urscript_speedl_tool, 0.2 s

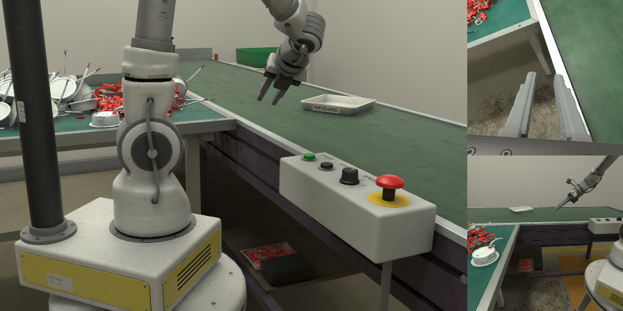R 80 197 1138, -25 64 73, 95 30 6, 24. Camera 769, 0 29 96, 100 0 0

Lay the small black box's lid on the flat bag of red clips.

speedl(in_tool([-0.055, -0.107, 0.262, -0.11, -0.45, -0.28]), a=5)
rq_move(178)
